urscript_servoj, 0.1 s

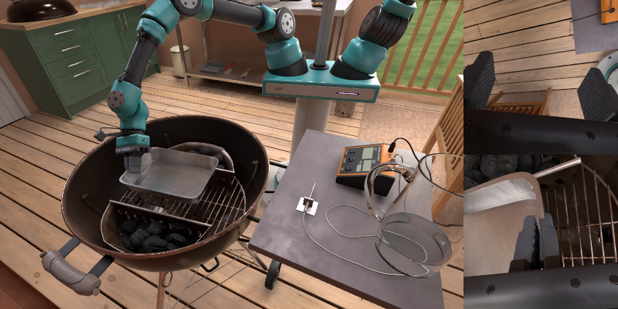R joints 28 56 68 46 22 116, 757 -527 760, 68 21 -71, -3 -95 -31, 4. L joints 7 10 98 154 -46 -34, 580 337 1165, 41 6 -91, -53 -80 -29, 94. Camera 1211 -50 1255, -74 -25 -62, -28 96 -5
servoj([0.4822, 0.9796, 1.1798, 0.7987, 0.3906, 2.0224]) # right
rq_move(244) # right
servoj([0.1254, 0.1769, 1.7110, 2.6909, -0.8035, -0.5910]) # left
rq_move(0) # left

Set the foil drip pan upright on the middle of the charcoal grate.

servoj([0.4846, 0.9947, 1.1690, 0.8071, 0.3900, 2.0120]) # right
rq_move(251) # right
